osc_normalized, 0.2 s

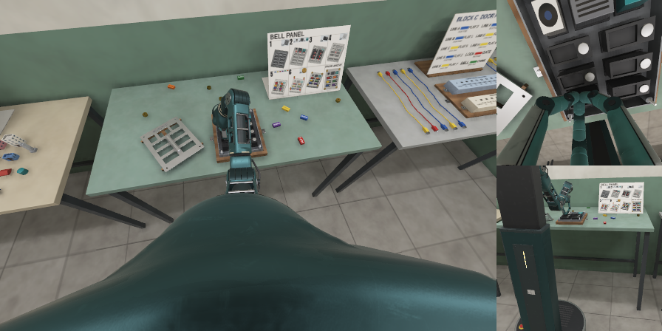R 596 26 926, 0 0 -100, -66 -75 0, 0, tips 0 -8 153, 8 4 152, -7 4 153. Base. Head -7 62. Camera 92 -8 1571, 47 -5 -88, -12 -99 0

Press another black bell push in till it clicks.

[0.107, 0.007, -0.023, 0.000, 0.000, 0.000, 1.00, 0.000, 0.000, 0.000, 0.000, 0.000, 0.000, 0.000, 0.000, 0.000, 0.000, 0.000, 0.000, 0.000, 0.000]
